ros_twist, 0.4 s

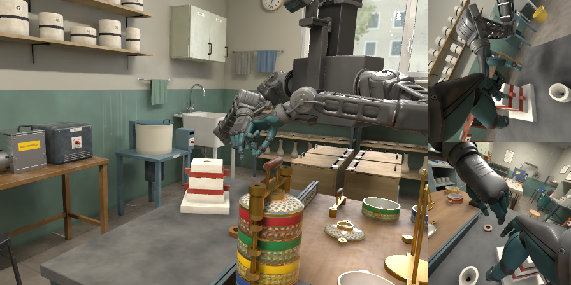R 452 9 185, -6 28 -96, 93 37 6, 55, tips 15 -1 124, 15 94 125, 7 44 74, -10 41 66. L 492 77 218, 43 -16 -89, 6 99 -15, 24, tips 15 -20 125, 15 -73 125, 6 -44 74, -10 -40 66. Base. Camera 1221 845 424, -59 -79 -18, -80 59 3

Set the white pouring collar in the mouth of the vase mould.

right_twist: {linear: {x: -0.084, y: 0.059, z: -0.178}, angular: {x: -0.09, y: -0.06, z: -0.48}}
right_gripper: {position: 0.054}
right_thumb: {thumb_x: 0.000, thumb_y: 0.000, thumb_z: 0.000}
right_index: {index_x: 0.000, index_y: 0.000, index_z: 0.000}
right_middle: {middle_x: 0.000, middle_y: 0.000, middle_z: 0.000}
right_ring: {ring_x: 0.000, ring_y: 0.000, ring_z: 0.000}
left_twist: {linear: {x: 0.001, y: 0.069, z: 0.026}, angular: {x: -0.12, y: 0.16, z: 0.66}}
left_gripper: {position: 0.023}
left_thumb: {thumb_x: 0.000, thumb_y: 0.000, thumb_z: 0.000}
left_index: {index_x: 0.000, index_y: 0.000, index_z: 0.000}
left_middle: {middle_x: 0.000, middle_y: 0.000, middle_z: 0.000}
left_ring: {ring_x: 0.000, ring_y: 0.000, ring_z: 0.000}
cmd_vel: {linear: {x: 0.000, y: 0.000}, angular: {z: 0.000}}
